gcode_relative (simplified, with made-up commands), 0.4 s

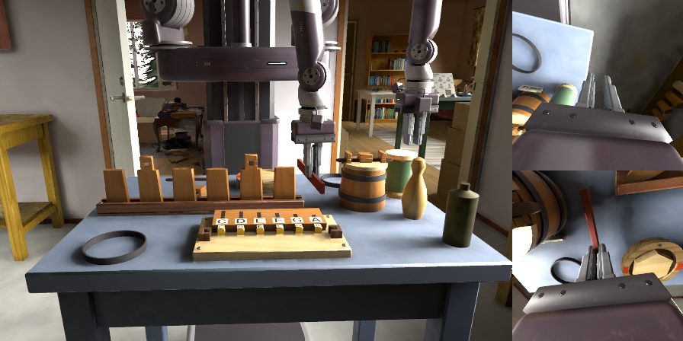R 226 148 57, 1 1 -100, 0 -100 -1, 8. L 148 441 110, 0 1 -100, 6 100 1, 16. Base. Camera 1037 -78 299, -96 10 -28, 11 99 -1

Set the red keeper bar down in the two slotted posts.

T1 G91 G1 X6.8 Y-3.9 Z68.4 A-0.2 B0.2 C-2.5 S0.0
